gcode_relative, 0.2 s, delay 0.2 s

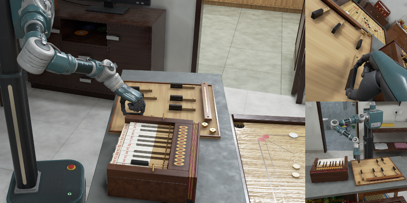R 438 -341 57, 5 -1 -100, 97 -23 5, 35, tips 15 12 124, 20 80 125, 6 43 74, -10 40 66, -21 39 60. Base. Camera 310 -1855 960, 12 86 -49, 99 -12 2

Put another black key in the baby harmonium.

G91 G1 X0.5 Y-0.2 Z0.2 A0.0 B0.0 C0.0 S19.7
